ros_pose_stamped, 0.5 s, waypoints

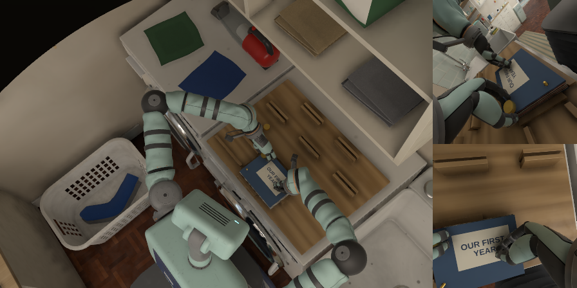R 424 91 911, -41 67 -62, 32 -53 -78, 0, tips 13 33 104, 18 41 105, 4 37 103. L 464 208 913, -1 1 -100, -17 99 1, 29, tips 13 -18 105, 20 -60 106, 5 -60 105. Base. Camera 144 -268 2485, 13 36 -92, 78 -61 -13
right_pose: {position: {x: 0.4240, y: 0.0905, z: 0.9113}, orientation: {x: -0.866, y: -0.243, z: 0.119, w: 0.420}}
right_gripper: {position: 0.0000}
right_thumb: {thumb_x: 0.0129, thumb_y: 0.0333, thumb_z: 0.1040}
right_index: {index_x: 0.0179, index_y: 0.0415, index_z: 0.1051}
right_middle: {middle_x: 0.0038, middle_y: 0.0367, middle_z: 0.1031}
left_pose: {position: {x: 0.4637, y: 0.2083, z: 0.9126}, orientation: {x: 0.086, y: -0.996, z: -0.003, w: 0.003}}
left_gripper: {position: 0.0291}
left_thumb: {thumb_x: 0.0129, thumb_y: -0.0184, thumb_z: 0.1048}
left_index: {index_x: 0.0201, index_y: -0.0601, index_z: 0.1056}
left_middle: {middle_x: 0.0049, middle_y: -0.0601, middle_z: 0.1051}
base: {forward: 0.0000, left: 0.0000, turn_left: 0.000}

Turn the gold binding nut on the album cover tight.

right_pose: {position: {x: 0.4239, y: 0.0908, z: 0.9088}, orientation: {x: -0.865, y: -0.243, z: 0.120, w: 0.423}}
right_thumb: {thumb_x: 0.0128, thumb_y: 0.0365, thumb_z: 0.1030}
right_index: {index_x: 0.0170, index_y: 0.0388, index_z: 0.1043}
right_middle: {middle_x: 0.0028, middle_y: 0.0410, middle_z: 0.1046}
left_pose: {position: {x: 0.4631, y: 0.2087, z: 0.9121}, orientation: {x: 0.526, y: -0.850, z: -0.004, w: 0.002}}
left_gripper: {position: 0.0288}
left_thumb: {thumb_x: 0.0130, thumb_y: -0.0185, thumb_z: 0.1048}
left_middle: {middle_x: 0.0048, middle_y: -0.0602, middle_z: 0.1051}
